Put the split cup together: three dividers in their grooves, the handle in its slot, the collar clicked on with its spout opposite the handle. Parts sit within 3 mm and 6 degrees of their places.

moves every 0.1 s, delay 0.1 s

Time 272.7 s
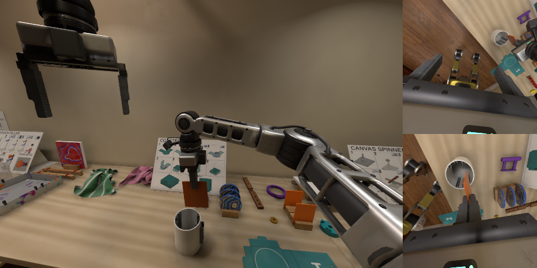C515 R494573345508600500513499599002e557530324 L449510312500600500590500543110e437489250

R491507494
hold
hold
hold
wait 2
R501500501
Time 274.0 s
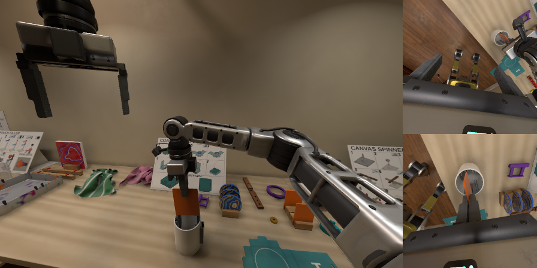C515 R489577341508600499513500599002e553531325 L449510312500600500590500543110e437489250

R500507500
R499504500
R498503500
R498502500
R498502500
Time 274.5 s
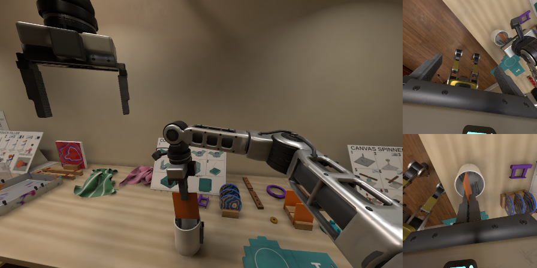C515 R488580341508600499513500599002e553533325 L449510312500600500590500543110e437489250

R499503500
R500504500
R502505500500500502500
R503505500500500503500
R503503500
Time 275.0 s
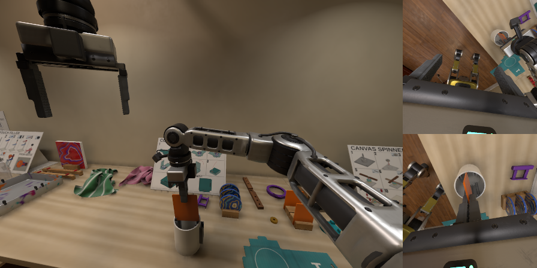C515 R488582341506600499513501599002e555535325 L449510312500600500590500543110e437489250

R501501500
hold
hold
R502506500501500503500
R503513500501500505500
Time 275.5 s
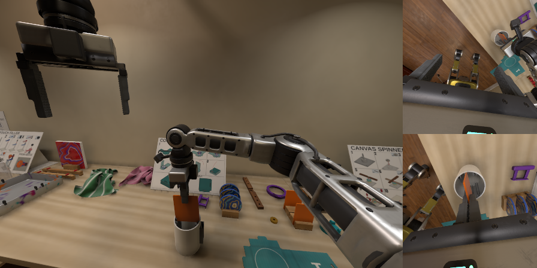C515 R489583341504600499512500599002e557535325 L449510312500600500590500543110e437489250

R503519500500500504500
R502523500500500502500
R501528500e505509500
R500530500
R500528500
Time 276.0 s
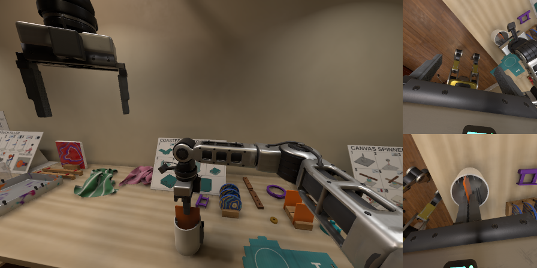C515 R490596341500600499513501599002e560541325 L449509312500600500590500543110e437489250

R500525500
R500518500
R500512500500500500510
R500506500500500500508
hold
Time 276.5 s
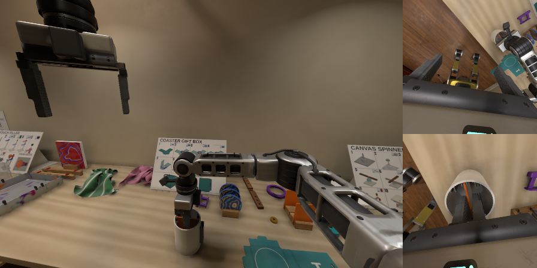C515 R490605341500600499513501599009e560545325 L449509312500600500590500543110e437489250

hold
hold
hold
R500485500
R502471500
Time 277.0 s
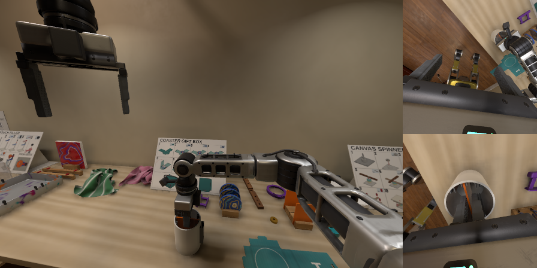C515 R490604341500600499513501599010e560545325 L449509312500600500590500543110e437489250

R514470502
R528479503
R541489506e536495492
R548496507e542497488
R551500507500501500500e543499485
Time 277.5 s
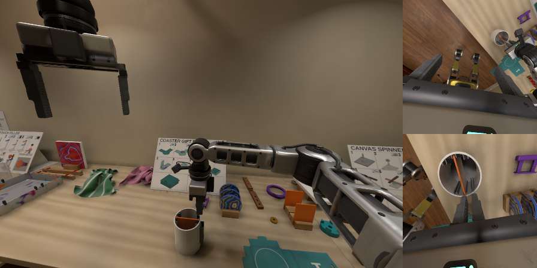C515 R503593343500600500513500599010e570541323 L449510312500600500590500543110e437489250

R552501506500501500516
R553500507
R552500507
R552500507
R552500507
